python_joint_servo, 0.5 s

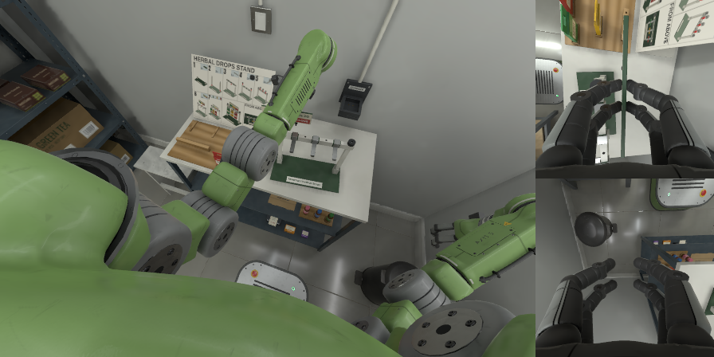R joints 40 -15 73 53 123 143 -6, 400 -465 149, 0 0 -100, 0 100 0, 25, tips 18 -20 147, 18 20 147, -18 21 147, -18 -20 146. L joints -13 29 62 19 114 132 -35, 656 138 280, 16 26 -95, 98 7 18, 0, tips 18 6 145, 18 -9 146, -18 -9 146, -18 6 146. Torso joints 805. Base. Head 19 61. Camera 96 20 793, 46 16 -87, 33 -94 0
right.servo_j([0.696, -0.269, 1.271, 0.929, 2.153, 2.501, -0.107])
right.gripper.move(0.025)
right.move_thumb(0.018, -0.020, 0.147)
right.move_index(0.018, 0.020, 0.147)
right.move_middle(-0.018, 0.021, 0.147)
right.move_ring(-0.018, -0.020, 0.146)
left.servo_j([-0.229, 0.515, 1.084, 0.339, 1.992, 2.305, -0.614])
left.gripper.move(0.000)
left.move_thumb(0.018, 0.006, 0.145)
left.move_index(0.018, -0.009, 0.146)
left.move_middle(-0.018, -0.009, 0.146)
left.move_ring(-0.018, 0.006, 0.146)
torso.move(0.805)
base.move(0.000, 0.000, 0.000)
head.move(0.334, 1.061)

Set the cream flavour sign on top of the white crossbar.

right.servo_j([0.695, -0.261, 1.254, 0.942, 2.145, 2.511, -0.115])
right.move_thumb(0.018, -0.020, 0.146)
right.move_index(0.018, 0.021, 0.147)
right.move_ring(-0.018, -0.020, 0.147)
left.servo_j([-0.404, 0.769, 0.905, 0.214, 1.904, 2.451, -0.523])
left.move_thumb(0.018, -0.021, 0.128)
left.move_index(0.018, 0.030, 0.118)
left.move_middle(-0.018, 0.031, 0.117)
left.move_ring(-0.018, -0.032, 0.117)
